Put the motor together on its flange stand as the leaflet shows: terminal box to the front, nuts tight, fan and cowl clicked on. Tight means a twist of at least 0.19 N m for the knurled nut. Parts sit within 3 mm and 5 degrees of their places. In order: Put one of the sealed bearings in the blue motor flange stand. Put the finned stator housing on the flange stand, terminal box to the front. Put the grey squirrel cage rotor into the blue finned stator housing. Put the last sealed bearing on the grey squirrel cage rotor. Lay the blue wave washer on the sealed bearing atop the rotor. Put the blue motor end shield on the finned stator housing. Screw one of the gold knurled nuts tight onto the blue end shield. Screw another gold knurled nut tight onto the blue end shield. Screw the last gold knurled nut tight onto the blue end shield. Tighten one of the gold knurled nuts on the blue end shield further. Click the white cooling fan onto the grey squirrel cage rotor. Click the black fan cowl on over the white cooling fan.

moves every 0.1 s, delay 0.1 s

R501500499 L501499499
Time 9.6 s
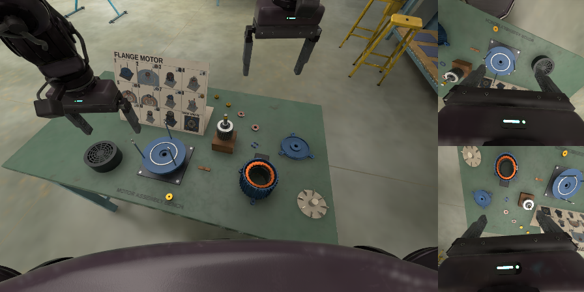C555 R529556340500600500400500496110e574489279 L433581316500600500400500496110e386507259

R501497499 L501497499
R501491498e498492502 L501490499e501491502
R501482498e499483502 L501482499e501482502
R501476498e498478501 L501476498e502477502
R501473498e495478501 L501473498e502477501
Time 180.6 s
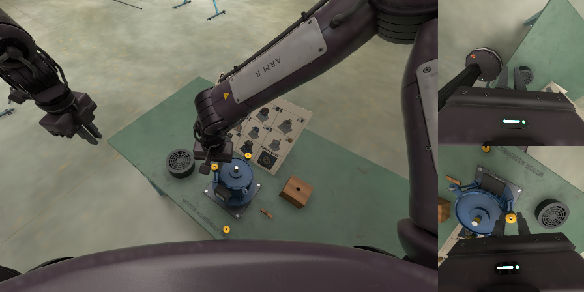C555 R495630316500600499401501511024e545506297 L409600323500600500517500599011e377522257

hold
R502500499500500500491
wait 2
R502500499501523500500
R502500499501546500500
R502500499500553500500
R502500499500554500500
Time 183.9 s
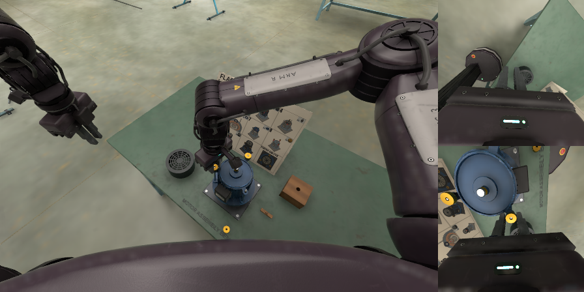C555 R495630316500600500423500436023e564534309 L409600323500600500517500599011e378522257

R502500499500518500500
R502500499500507500500
hold
hold
hold
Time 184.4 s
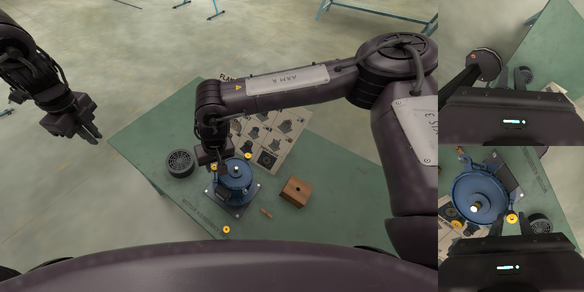C555 R495631316500600500406500467033e565537309 L409600323500600500517500599011e377522257

hold
hold
R501499499500500500500
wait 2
R501499499500477500500e494491499
R501499499500454500500
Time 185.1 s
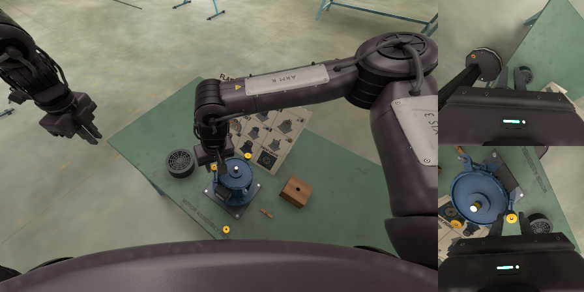C555 R495631316500600500406500467033e564537309 L409600323500600500517500599011e377522257

R501499499500447500500
R501500499500447500500e494487498
R501499499500446500500
R501499499500446500500
R501499499500446501500e494487497
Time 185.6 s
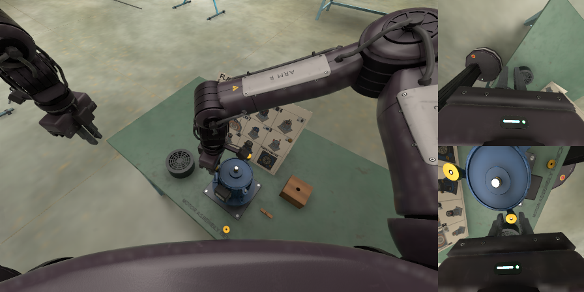C555 R495631316501600500473500404033e561529308 L409600323500600500517500599011e377522257

R501499499500446500500
R501499499500446500500e491485496
R501500499500446500500
R501499499500446501500e491484494
R501499499500446500500
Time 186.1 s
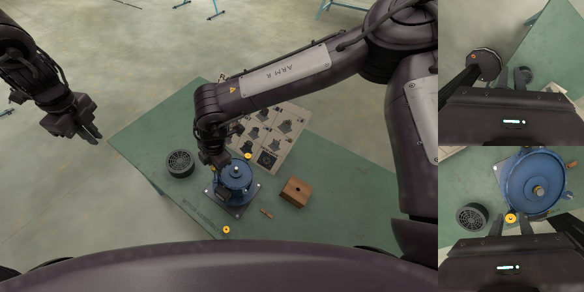C555 R495631316501600500568500427033e558522306 L409600323500600500517500599011e377522257

R502499499500447500500
R501499498500446500500
R501499499500446501500e488486493
R501500499499446501500
R501500499500447500500
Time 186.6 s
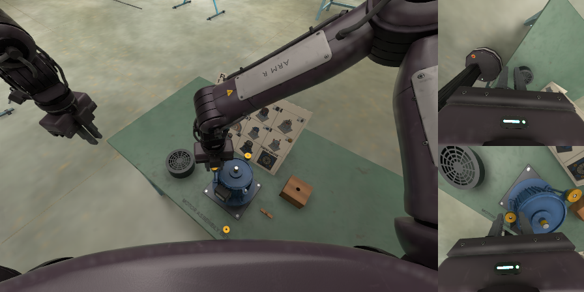C555 R495631316500600500598500521033e552513302 L409600323500600500517500599011e377522257

R501499499500446500500e492494496
R501499499500446501500e497498498
R501499500500446501500e498500499
R502499499500446500500e498501500
R501499499500446500500e498501501
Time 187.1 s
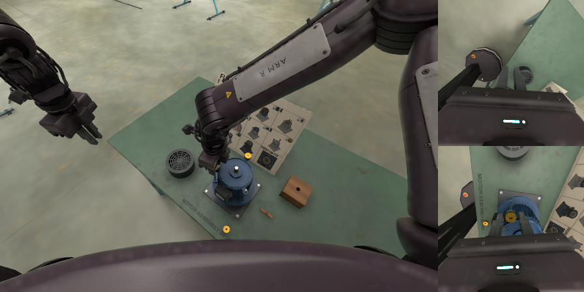C555 R495630316500600500533500595033e549509300 L409600323500600500517500599011e377522257

R501500499500447500500e499502501
R501500499500446500500e499502501
R501499499500446501500e498500500
R501499499500446501500e499501501
R501500499500446500500
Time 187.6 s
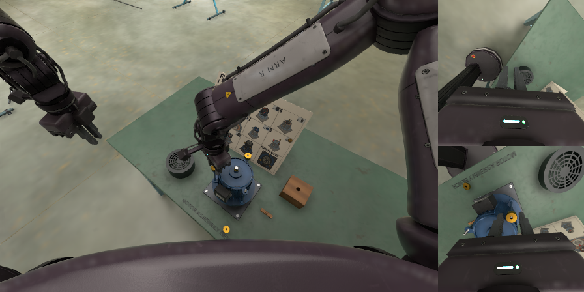C555 R495631316500600500436500577033e549509299 L409600323500600500517500599011e377522257

R501500499500449500482
R501499499500465500500
R501499498500483500500
R501499499500494500500
hold
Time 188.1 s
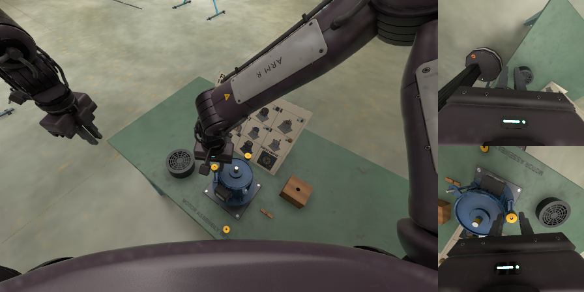C555 R495631316500600500401500513033e546506297 L409600323500600500517500599011e377522257

hold
hold
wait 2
R502500499500523500500
R502500499500546500500
R502500499500553500500
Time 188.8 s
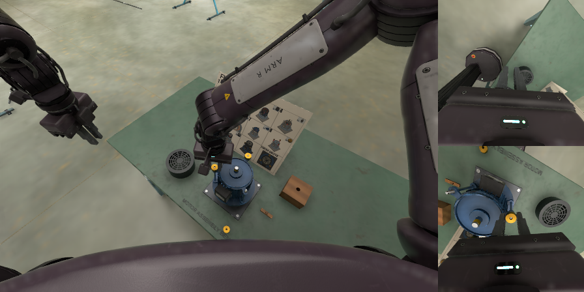C555 R495631316500600500403500525024e547507298 L409600323500600500517500599011e378522257

R502500499500554500500
R503500499500554500500
R503500499500554500500
R503500499500555499500
R503500499500555499500
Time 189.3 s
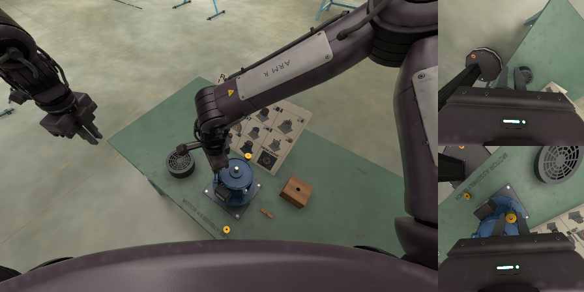C555 R495631316500600500471500596024e555515303 L409600323500600500517500599011e378522257

R503500499500554500500
R503500498500554500500e506514505
R503500498500554500500
R503500498500554500500
R503500498500555500500
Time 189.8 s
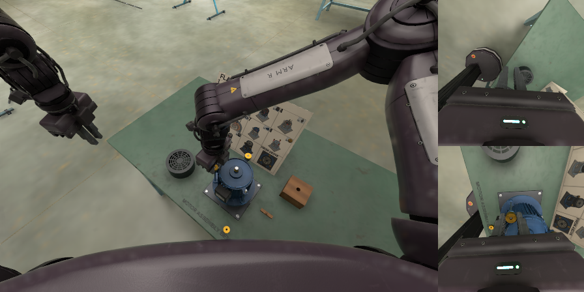C555 R495631316500600500567500575024e560523306 L409600323500600500517500599011e378522256

R503500498499555500500
R502500498499554500500e502514503
R502500498500554499500
R502500498500554499500
R502500498500554500500e499505501
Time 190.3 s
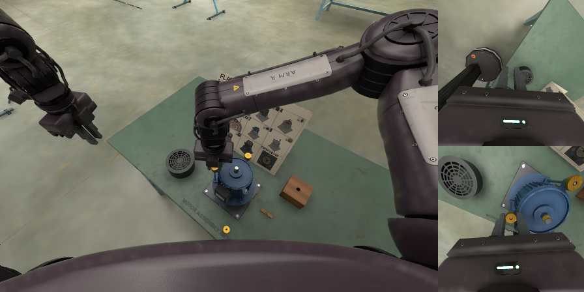C555 R495630316500600500598500481024e563531308 L409600322500600500517500599011e377521256

R502500498500554500500e498500500
R502500498500555500500e498499500
R502500498500555500500e498503501
R502500498500554500500e498499500
R502500498500554500500e498500500
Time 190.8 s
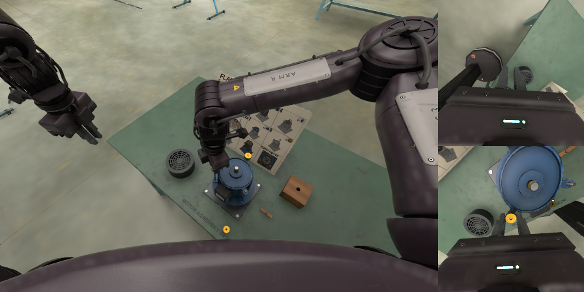C555 R495631316500600500534500406024e563533308 L409600323500600500517500599011e377522256

R502500498500554500500e499504501
R502500498500554500500e499502501
R502500499500554500500e498504501
R502500499500554500500
R502500499500552500515e501510501
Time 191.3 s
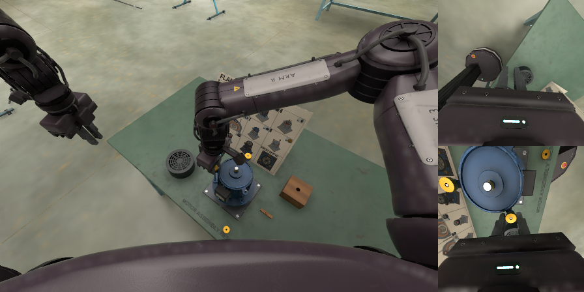C555 R495631316500600500438500422024e563534309 L409600323500600500517500599011e377522257

R502499499500536500509
R502499499500518500500e497499500
hold
R502499499500501500500
hold
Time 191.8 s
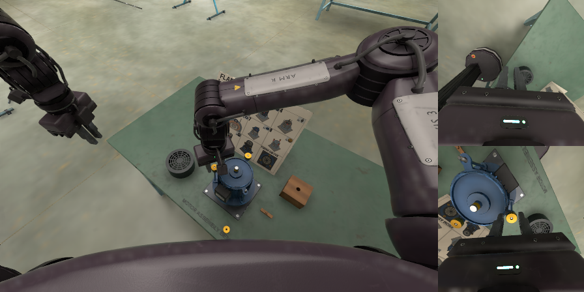C555 R495631316500600500406500467033e564535309 L409600323500600500517500599011e377521257

hold
R500500499
hold
hold
hold
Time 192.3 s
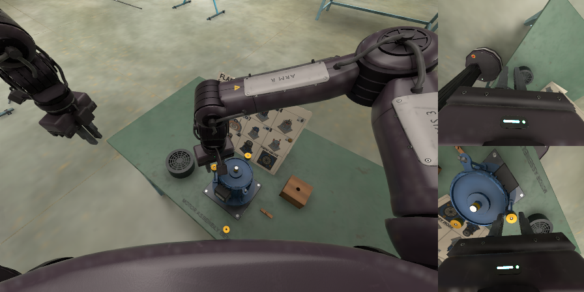C555 R495631316500600500406500467033e564535309 L409600323500600500517500599011e377522256

R501499499500478500500
R501499499500455500500
R501499499500447500500e494486498
R501499499500446500500
R501499499500446500500
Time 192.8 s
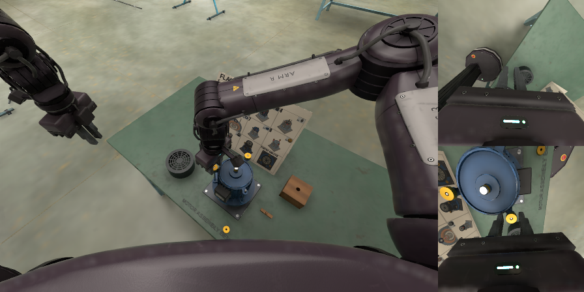C555 R495631316500600500444500417033e562532308 L409600323500600500517500599011e377522256

R501499498499446500500e493486497
R501499499500446500500
R501500499500446501500e492485496
R501500498500446501500
R501499499500446500500
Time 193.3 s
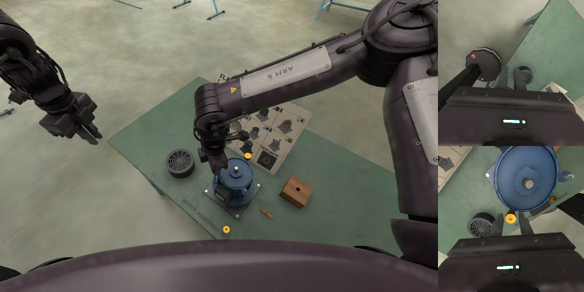C555 R495631316500600500543500410033e559524306 L409600323500600500517500599011e377522257

R501499499500446500500e489485494
R501499499500446500500
R501499499500446500500
R501499499500446501500e489486493
R501499499500446501500
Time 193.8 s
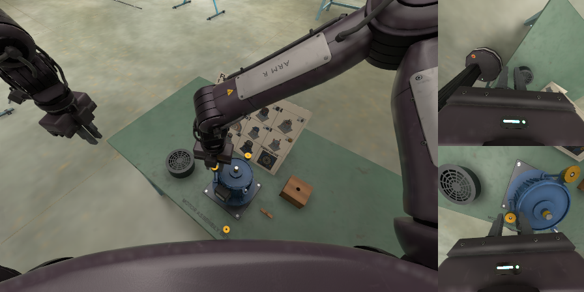C555 R495631316501600500600499490033e554516303 L409600323500600500517500599011e377522257

R501499499500446500500
R501499499500447500500
R501499499500447500500e494495497
R501499499500446501500e500502501
R501500499500446501500e500501501
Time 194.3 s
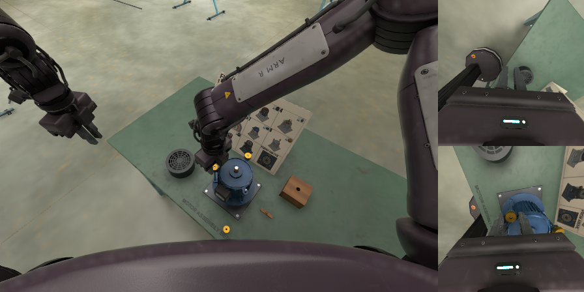C555 R495631316501600500560500580033e549509300 L409600323500600500517500599011e377522257

R502500499500446500500e498501501
R501499499500446500500e500503502
R500499499500446500500e499502501
R501500499500446500500e498501500
R502500499499447500500e499501500
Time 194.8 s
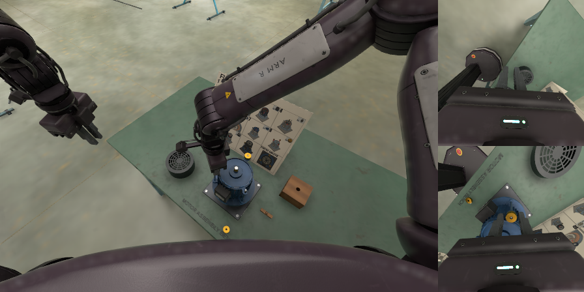C555 R495631316500600500462500592033e549509300 L409600323500600500517500599011e377522257

R502499499499446500500e497499499
R501499500500446501500
R501499499500449501483
R501499498500465500500
R501499498500483500500
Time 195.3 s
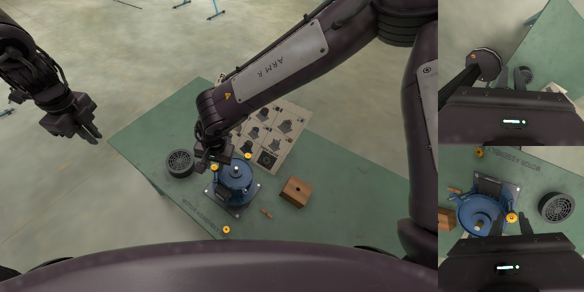C555 R495631316500600500402500521033e546507298 L409600323500600500517500599011e377522257

R501500499500494500500
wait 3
R502499499500500500491
hold
hold
R502500499500523500500
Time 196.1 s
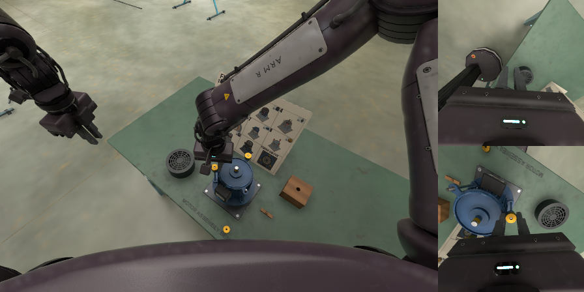C555 R495631316500600499401500511023e545505297 L409600323500600500517500599011e378521257

R502500499501546500500
R502500499500554499500
R503500499500555500500
R503500499500555500500
R503500499500554499500
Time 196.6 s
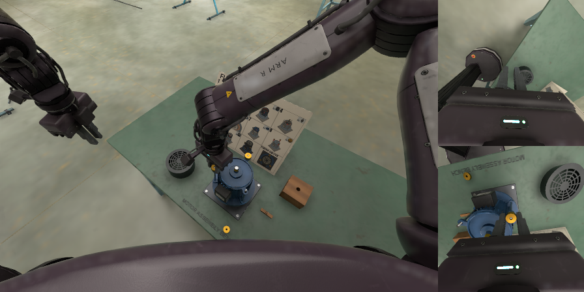C555 R495631316500600500435500576023e551511301 L409600323500600500517500599011e378521257

R503500499500554499500e507514507
R503500499500554499500
R503500499500554499500
R503500498500555500500
R503500498500555500500
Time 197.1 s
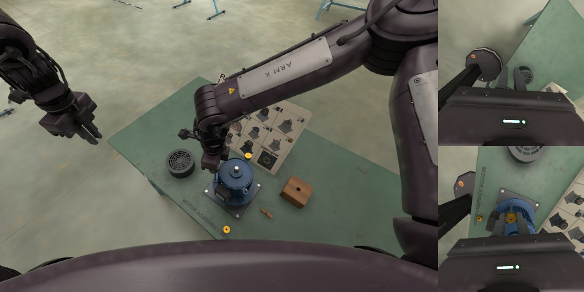C555 R495631316500600500531500595023e557519305 L409600323500600500517500599011e378521257

R503500498500554500500e505514505
R503500498499554499500
R503500498499555499500
R503500498500555500500
R502500498500554500500e503514503
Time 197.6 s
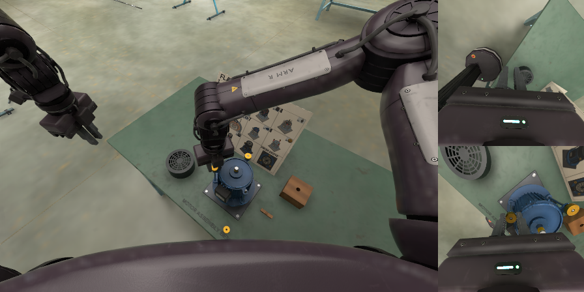C555 R495631316500600500598500522023e561528307 L409600323500600500517500599011e378522256

R502500498500554500500
R502500498500554500500e501511502
R502500498499554500500e498502500
R502500498499554500500
R502500498500554499500e498502501
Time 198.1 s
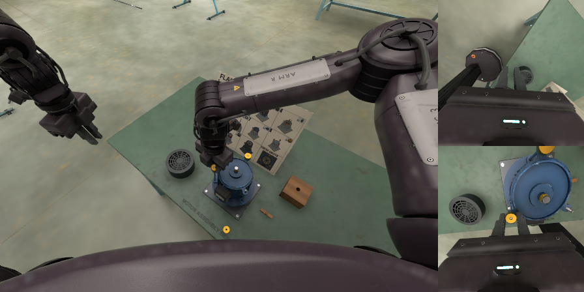C555 R495631316500600500569500428023e563532308 L409600322500600500517500599011e377522256

R502500498500554499500e498501501
R501500498500554499500e496497500
R501500498500554500500e498500500
R501500498500554500500e497500500
R501500499500554500500e499502501
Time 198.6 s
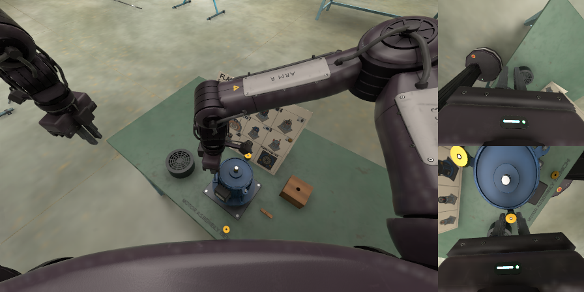C555 R495631316500600500474500403023e563533308 L409600323500600500517500599011e377522256

R502500499500554500500
R502500499500551500514e503512502
R502499499500535500510
R502499499500518500500
hold
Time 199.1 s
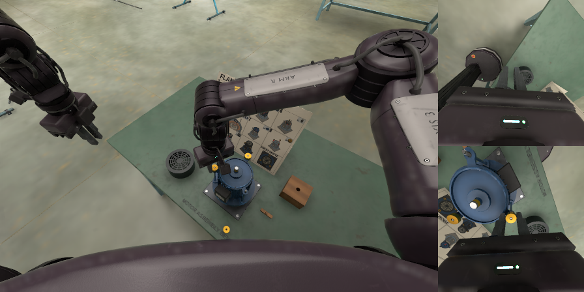C555 R495631316500600500408500461023e564536309 L409600323500600500517500599011e377522257

hold
R500500499500500500500
hold
hold
hold
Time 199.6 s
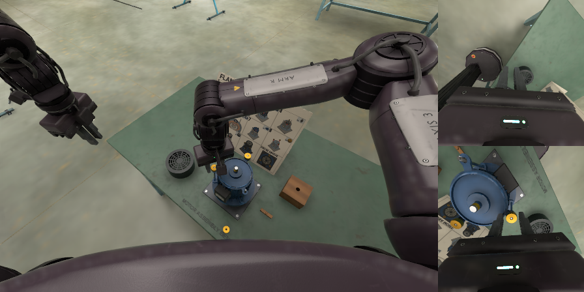C555 R495631316500600500406500467033e564537309 L409600323500600500517500599011e377522257

hold
R501499499500477500500
R501499499500454500500e494487498
R501499499500447500500
R501499499500446500500
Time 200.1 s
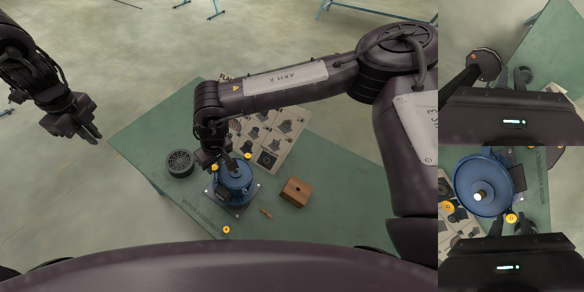C555 R495631316501600500429500430033e563534309 L409600323500600500517500599011e377521256

R501499499500446501500e496487498
R501499499500446501500
R501499499500446500500e492485497
R501499499500446500500
R501499499500446500500
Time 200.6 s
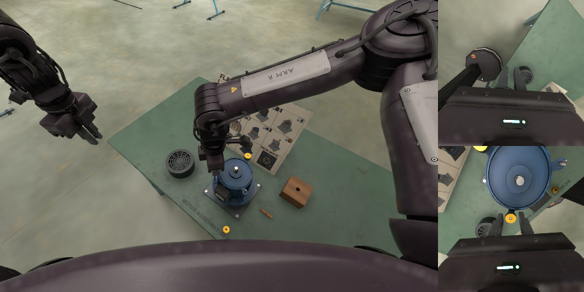C555 R495631316500600500524500403033e560527307 L409600323500600500517500599011e377522257

R502500499500447500500e491485495
R502499499500447500500
R501499499500446500500
R500499499500446501500e489486494
R501499499500446501500
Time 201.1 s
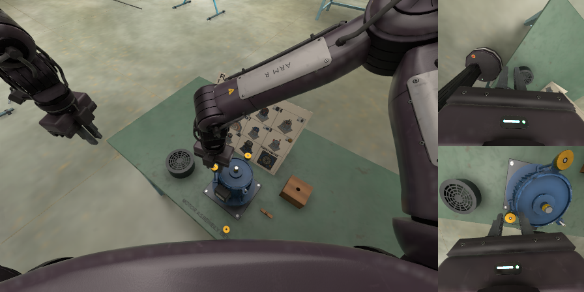C555 R495631316501600500595499470033e556518304 L409600323500600500517500599011e377522257

R502499499500446500500
R501499499500446500500e486486492
R501499499500446500500
R501499499500446500500e493494496
R501499499500447501500e500502501
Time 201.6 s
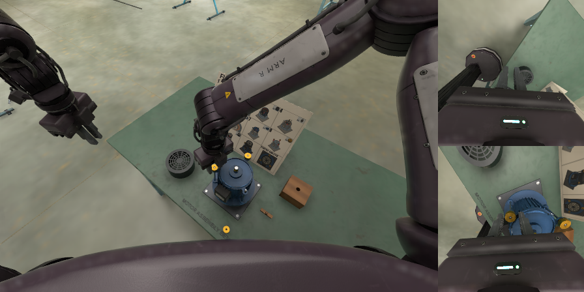C555 R495631316501600500575499567033e549510300 L409600323500600500517500599011e377522257

R501500499499447501500e499501501
R502500499500446500500e499502501
R501499499500446500500e498501500
R500499499500446500500e498500500
R501499499500446500500e498500500
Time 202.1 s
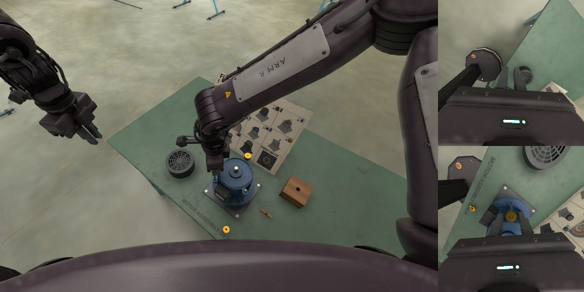C555 R495631316501600500482500598033e549510300 L409600323500600500517500599011e377522257

R501500499500446500500e497499499
R501500499500446501500e499501500
R501499499499446501500
R501499499500449500482
R501499499500465500500
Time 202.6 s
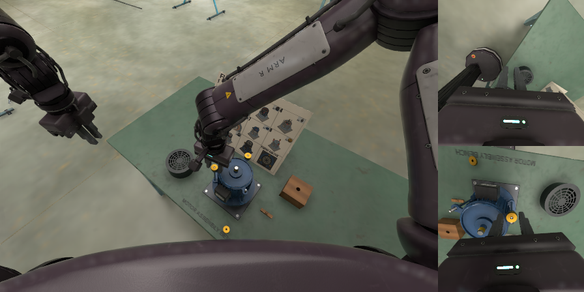C555 R495631316500600500407500536033e548508299 L409600323500600500517500599011e377522257

R501499498500483500500
R501499499500494500500
hold
hold
R502499499500500500491
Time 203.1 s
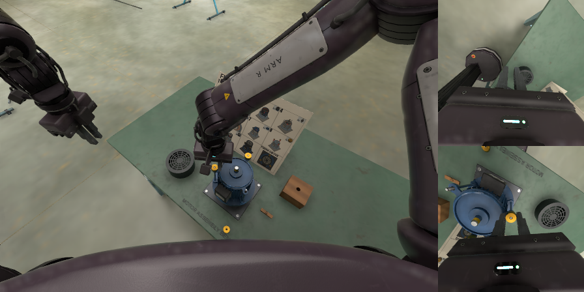C555 R495630316500600500401500511023e546506297 L409600323500600500517500599011e377521257

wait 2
R502499499500523500500
R502499499500545500500
R502499499500552500500
R502499499500553500500
R502499499500553499500
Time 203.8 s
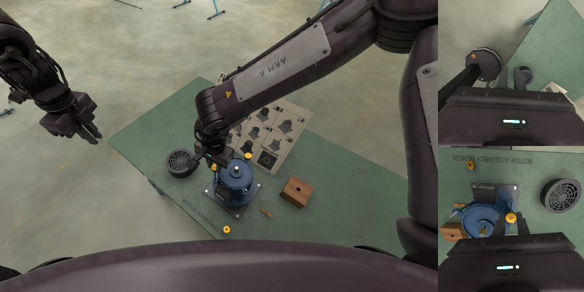C555 R495630316500600500420500560023e550510300 L409600323500600500517500599011e378521256

R502499499500553499500
R502499499500553500500
R502499499500553500500
R502499498500552500500
R502499498500552500500e507515506
